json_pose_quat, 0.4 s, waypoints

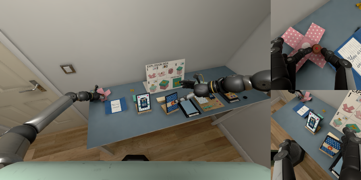R 490 -272 348, 37 61 -70, 86 -51 1, 126, tips 0 -75 145, 23 74 147, 0 74 147, -23 74 147. L 674 321 64, 60 -27 -75, -48 -87 -7, 21, tips 0 22 145, 23 -84 142, 0 -17 146, -23 -84 142. Base. Head 0 50. Camera 132 0 798, 64 0 -77, 0 -100 0
{"right": {"position": [0.490, -0.272, 0.348], "rotation": [0.187, -0.800, -0.460, -0.337], "gripper": 0.126, "thumb": [0.000, -0.075, 0.145], "index": [0.023, 0.074, 0.147], "middle": [0.000, 0.074, 0.147], "ring": [-0.023, 0.074, 0.147]}, "left": {"position": [0.674, 0.321, 0.064], "rotation": [0.057, 0.903, -0.246, 0.346], "gripper": 0.021, "thumb": [0.000, 0.022, 0.145], "index": [0.023, -0.084, 0.142], "middle": [0.000, -0.017, 0.146], "ring": [-0.023, -0.084, 0.142]}, "base": [0.000, 0.000, 0.000], "head": [0.002, 0.874]}

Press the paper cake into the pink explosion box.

{"right": {"position": [0.490, -0.272, 0.347]}, "left": {"position": [0.702, 0.337, 0.055], "rotation": [0.066, 0.914, -0.245, 0.316], "gripper": 0.007, "thumb": [0.000, 0.018, 0.144], "index": [0.023, -0.083, 0.142], "middle": [0.000, -0.011, 0.144], "ring": [-0.023, -0.083, 0.142]}}
